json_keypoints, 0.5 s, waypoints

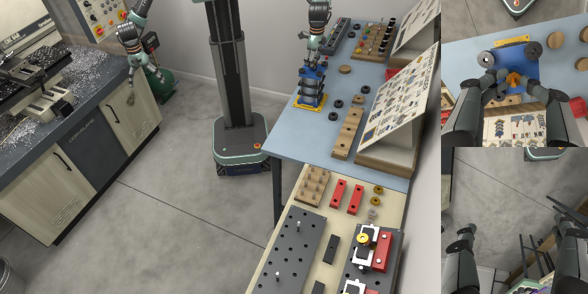R 438 -361 1098, 12 2 -99, 0 100 2, 126, tips 0 -75 146, 12 74 147, -12 74 147. L 404 395 1057, 0 0 -100, -73 69 0, 17, tips 0 17 145, 12 -17 146, -12 -17 146. Base. Camera 1573 84 1866, -67 -11 -74, 1 99 -15
{"right": {"points": [423.6, -363.6, 1216.7, 437.8, -433.8, 1095.8, 437.4, -287.8, 1099.2], "thumb": [0.0, -74.9, 145.6], "index": [11.5, 73.6, 146.7], "middle": [-11.5, 73.6, 146.7]}, "left": {"points": [403.9, 394.9, 1176.6, 390.6, 407.3, 1056.5, 417.6, 381.7, 1056.6], "thumb": [0.0, 17.3, 144.5], "index": [11.5, -17.4, 146.1], "middle": [-11.5, -16.5, 145.6]}, "base": [0.0, 0.0, 0.000]}

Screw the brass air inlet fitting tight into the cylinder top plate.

{"right": {"points": [423.8, -363.4, 1216.3, 438.1, -434.4, 1095.9, 437.8, -288.4, 1098.4]}, "left": {"points": [404.6, 393.9, 1177.2, 407.1, 405.2, 1057.2, 402.5, 383.0, 1057.2], "thumb": [0.0, -13.5, 126.8], "index": [11.5, 7.5, 134.9], "middle": [-11.5, 5.8, 134.8]}, "base": [-0.2, -0.1, 0.000]}
